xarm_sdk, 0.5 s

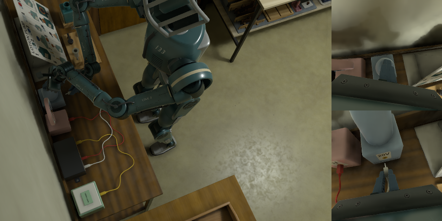R 487 -115 48, 58 0 -82, -1 -100 0, 11. L 597 -117 178, 52 -21 -83, -35 -94 1, 0. Base. Camera 517 733 1811, -23 -31 -92, -92 38 10
right.set_servo_cartesian([486.8, -115.0, 48.4, 180.0, -35.2, -0.4])
right.set_gripper_position(86)
left.set_servo_cartesian([596.9, -117.5, 178.5, 179.2, -34.2, -20.0])
left.set_gripper_position(0)
base.move(0.0, 0.0, 0.0)

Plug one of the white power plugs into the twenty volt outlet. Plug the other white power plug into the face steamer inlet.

right.set_servo_cartesian([505.9, -119.3, 48.6, 180.2, -34.8, -0.1])
right.set_gripper_position(1)
left.set_servo_cartesian([592.9, -118.0, 163.7, 178.9, -32.6, -19.9])
left.set_gripper_position(1)
base.move(-0.1, 0.0, 0.0)
